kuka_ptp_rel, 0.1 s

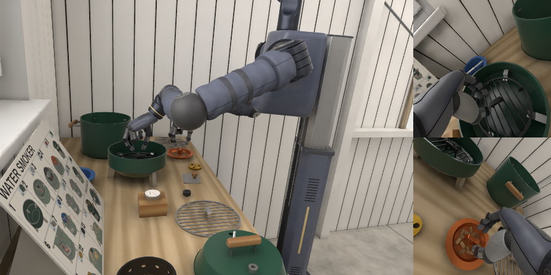R joints -1 38 -27 127 18 -71 25, 410 -174 816, 0 0 -100, 95 31 0, 35, tips 15 22 124, 23 72 126, 7 72 125, -10 40 66, -21 39 60. L joints 62 32 -84 108 27 -90 95, 531 99 873, 1 -2 -100, -95 -31 -1, 22, tips 15 -27 124, 24 -64 126, 6 -65 125, -10 -42 57, -22 -42 52. Torso joints 717. Base. Camera 255 1116 1251, 3 -95 -30, -99 -6 8

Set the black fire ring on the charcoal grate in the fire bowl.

R: PTP_REL {A1 -0.03, A2 0.09, A3 0.09, A4 -0.06, A5 0.15, A6 0.13, A7 -0.04}
R: GRIP(34.2)
L: PTP_REL {A1 -0.03, A2 5.11, A3 0.45, A4 3.18, A5 0.76, A6 3.33, A7 -3.70}
L: GRIP(35.3)
L: SET_little({little_x 1.0, little_y 1.1, little_z 2.7})
